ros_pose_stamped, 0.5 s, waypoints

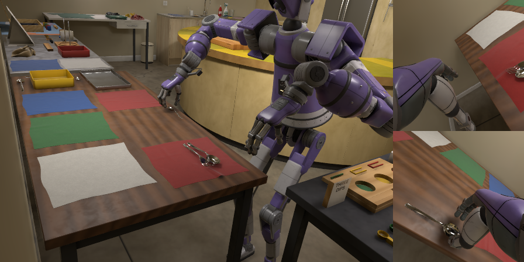R 376 -359 913, 1 0 -100, 100 -8 1, 44, tips 15 17 124, 23 76 126, 6 76 125, -10 40 66. L 479 309 1033, 0 0 -100, -100 7 0, 96, tips 15 12 123, 21 -106 124, 4 -106 125, -13 -107 122. Base. Camera 1109 815 1409, -55 -72 -41, -81 58 8
right_pose: {position: {x: 0.3765, y: -0.3589, z: 0.9129}, orientation: {x: 0.734, y: 0.679, z: 0.004, w: 0.003}}
right_gripper: {position: 0.0439}
right_thumb: {thumb_x: 0.0147, thumb_y: 0.0172, thumb_z: 0.1243}
right_index: {index_x: 0.0235, index_y: 0.0758, index_z: 0.1256}
right_middle: {middle_x: 0.0063, middle_y: 0.0764, middle_z: 0.1252}
right_ring: {ring_x: -0.0098, ring_y: 0.0403, ring_z: 0.0659}
left_pose: {position: {x: 0.4789, y: 0.3089, z: 1.0334}, orientation: {x: -0.680, y: 0.733, z: -0.001, w: 0.001}}
left_gripper: {position: 0.0960}
left_thumb: {thumb_x: 0.0151, thumb_y: 0.0120, thumb_z: 0.1231}
left_index: {index_x: 0.0211, index_y: -0.1057, index_z: 0.1242}
left_middle: {middle_x: 0.0040, middle_y: -0.1062, middle_z: 0.1253}
left_ring: {ring_x: -0.0125, ring_y: -0.1069, ring_z: 0.1216}
base: {forward: 0.0000, left: 0.0000, turn_left: 0.000}

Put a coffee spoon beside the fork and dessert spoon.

right_pose: {position: {x: 0.3763, y: -0.3589, z: 0.8947}, orientation: {x: 0.734, y: 0.679, z: 0.004, w: 0.003}}
right_thumb: {thumb_x: 0.0148, thumb_y: 0.0170, thumb_z: 0.1243}
right_index: {index_x: 0.0241, index_y: 0.0752, index_z: 0.1256}
right_middle: {middle_x: 0.0062, middle_y: 0.0764, middle_z: 0.1252}
right_ring: {ring_x: -0.0099, ring_y: 0.0402, ring_z: 0.0658}
left_pose: {position: {x: 0.4790, y: 0.3089, z: 1.0334}, orientation: {x: -0.680, y: 0.733, z: -0.001, w: 0.001}}
base: {forward: 0.0000, left: -0.0002, turn_left: 0.000}
